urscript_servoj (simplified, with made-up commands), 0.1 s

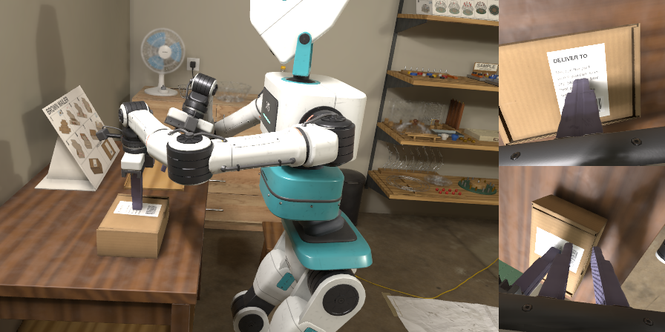R joints 48 26 -37 134 58 -115 158, 394 -79 154, 33 29 -90, -93 -4 -36, 27. L joints 84 17 -85 86 -92 86 -117, 477 8 85, -1 -14 -99, -9 -99 14, 0. Torso joints 330. Base. Camera 371 1118 604, -16 -93 -33, -99 14 9
right: servoj([0.8294, 0.4455, -0.6541, 2.3432, 1.0038, -2.0082, 2.7617])
right: rq_move(201)
left: servoj([1.4687, 0.3032, -1.4755, 1.4994, -1.6080, 1.5024, -2.0432])
left: rq_move(255)
set_torso([0.330])
set_base([0.000, 0.000, 0.0000])

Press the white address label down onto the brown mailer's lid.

right: servoj([0.8981, 0.5291, -0.5850, 2.2154, 1.2583, -2.0086, 2.7118])
right: rq_move(198)
left: servoj([1.4594, 0.2996, -1.4826, 1.4929, -1.6133, 1.4954, -2.0464])
set_base([0.000, 0.000, 0.0001])
